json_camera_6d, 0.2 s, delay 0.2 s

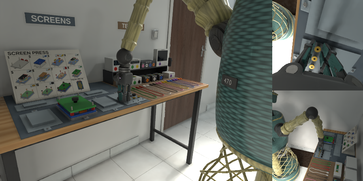R -68 41 985, -3 96 28, -66 -23 72, 25. Base. Camera 349, 3 -96 -29
{"arm": {"position": [-0.068, 0.041, 0.985], "rotation": [-0.755, 0.165, -0.635, -0.655, -0.232, 0.719], "gripper": 0.025}, "base": [0.000, 0.000, 0.000]}

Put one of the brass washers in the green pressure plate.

{"arm": {"position": [-0.067, 0.041, 0.985], "rotation": [-0.756, 0.165, -0.634, -0.654, -0.233, 0.719], "gripper": 0.012}, "base": [0.000, 0.000, 0.000]}
